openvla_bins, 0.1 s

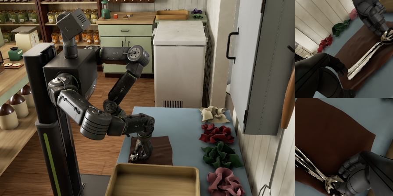R -40 270 1367, -60 62 51, 77 63 13, 17, tips 13 26 104, 20 56 105, 5 55 105, -8 34 50, -18 33 45. L -75 196 1501, 13 88 45, -98 6 17, 37, tips 12 -14 104, 20 -64 106, 5 -64 105, -8 -34 56, -18 -33 50. Base. Camera 1675, -3 -88 -47

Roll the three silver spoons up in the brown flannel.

128 128 128 125 131 120 71 128 127 128 128 128 128 128 128 128 128 128 128 128 128 129 128 128 128 128 128 128 119 128 128 128 128 128 128 128 128 128 128 128 128 128 128 128 128 128 128
